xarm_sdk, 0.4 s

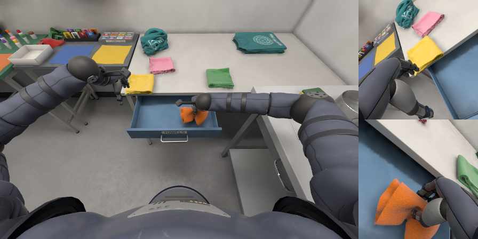R 572 -85 787, 0 0 -100, 100 1 0, 17, tips 14 35 123, 21 66 125, 4 67 125, -12 63 122, -28 63 109. L 546 247 953, 0 0 -100, -100 0 0, 89, tips 15 5 124, 22 -98 126, 4 -99 126, -13 -99 122, -28 -99 105. Base. Head 0 56. Camera 122 0 1373, 56 0 -83, 0 -100 0
right.set_servo_cartesian([572.4, -85.1, 787.5, -179.8, -0.1, 90.5])
right.set_gripper_position(149)
right.move_thumb(14.5, 34.8, 123.5)
right.move_index(20.9, 66.1, 125.4)
right.move_middle(3.8, 67.2, 125.0)
right.move_ring(-12.4, 63.2, 122.3)
right.move_little(-27.9, 62.9, 109.2)
left.set_servo_cartesian([546.3, 246.5, 953.5, -179.9, -0.2, -90.1])
left.set_gripper_position(785)
left.move_thumb(15.0, 5.1, 124.2)
left.move_index(21.5, -98.2, 125.6)
left.move_middle(4.2, -98.8, 125.7)
left.move_ring(-12.8, -99.3, 121.9)
left.move_little(-27.7, -98.9, 105.0)
base.move(0.0, 0.0, 0.0)
head.move(-0.1, 55.9)

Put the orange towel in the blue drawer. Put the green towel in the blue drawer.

right.set_servo_cartesian([571.8, -85.1, 775.7, -179.8, -0.1, 90.4])
right.set_gripper_position(18)
right.move_thumb(16.6, 51.8, 117.4)
right.move_index(20.5, 55.0, 122.4)
right.move_middle(3.8, 62.5, 123.2)
right.move_ring(-12.3, 61.1, 121.8)
right.move_little(-27.9, 62.8, 109.2)
left.set_servo_cartesian([546.1, 246.5, 953.4, -179.9, -0.2, -90.1])
left.set_gripper_position(784)
left.move_index(21.5, -98.1, 125.6)
left.move_middle(4.3, -99.1, 125.7)
left.move_ring(-12.8, -99.5, 121.9)
left.move_little(-27.4, -99.1, 104.8)
base.move(-0.1, 0.0, 0.0)
